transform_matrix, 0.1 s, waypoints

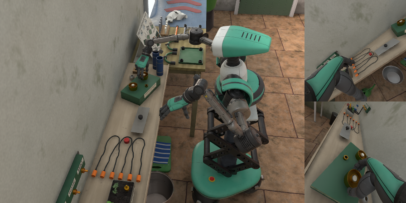R 613 -193 92, 1 0 -100, 37 93 0, 53, tips 14 11 124, 25 78 125, 6 79 125, -10 40 61, -21 40 56. L 351 429 336, 0 0 -100, -100 1 0, 96, tips 15 12 123, 21 -106 124, 4 -106 125, -13 -107 122, -28 -104 102. Base. Camera 290 1436 1316, 12 -74 -66, -99 -15 -2
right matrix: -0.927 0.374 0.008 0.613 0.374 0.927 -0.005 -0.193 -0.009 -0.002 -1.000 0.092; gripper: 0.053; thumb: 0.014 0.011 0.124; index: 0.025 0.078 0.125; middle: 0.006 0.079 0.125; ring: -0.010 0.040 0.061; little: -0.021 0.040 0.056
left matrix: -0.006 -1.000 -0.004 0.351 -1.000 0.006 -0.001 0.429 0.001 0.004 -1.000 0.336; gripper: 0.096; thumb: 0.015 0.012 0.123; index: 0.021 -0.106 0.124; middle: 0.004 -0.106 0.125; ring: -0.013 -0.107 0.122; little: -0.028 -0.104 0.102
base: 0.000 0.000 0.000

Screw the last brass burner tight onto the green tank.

right matrix: -0.572 0.820 0.010 0.613 0.820 0.572 -0.014 -0.194 -0.017 0.000 -1.000 0.092; gripper: 0.039; thumb: 0.016 0.032 0.121; index: 0.022 0.065 0.123; middle: 0.006 0.066 0.122; ring: -0.010 0.040 0.058; little: -0.020 0.041 0.054
left matrix: 0.001 -1.000 -0.001 0.350 -1.000 -0.001 0.000 0.429 0.000 0.001 -1.000 0.336
base: 0.000 0.001 0.000
